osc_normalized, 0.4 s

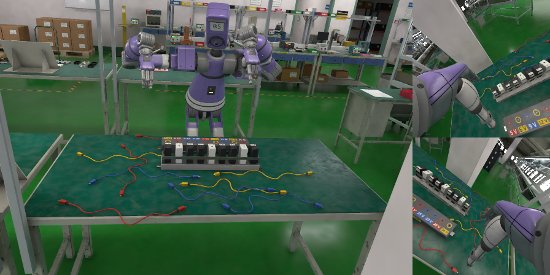R 439 -403 307, 0 0 -100, 100 0 0, 89, tips 15 -12 123, 18 105 124, 4 78 121, -13 86 122. L 588 38 382, 0 0 -100, -100 0 0, 71, tips 15 12 123, 15 -104 124, 6 -44 75, -10 -41 66. Base. Camera 1922 -437 692, -89 20 -40, 19 98 7

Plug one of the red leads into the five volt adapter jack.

[0.000, 0.000, 0.000, 0.000, 0.000, 0.000, -0.50, 0.000, 0.000, 0.000, -0.012, 0.000, 0.000, 0.005, -0.071, -0.168, 0.018, -0.145, -0.273, 0.000, 0.000, 0.000, 0.000, 0.000, 0.000, -0.48, 0.000, 0.000, 0.000, 0.000, 0.000, 0.000, 0.000, 0.000, 0.000, 0.000, 0.000, 0.000, 0.000, 0.000, 0.000]
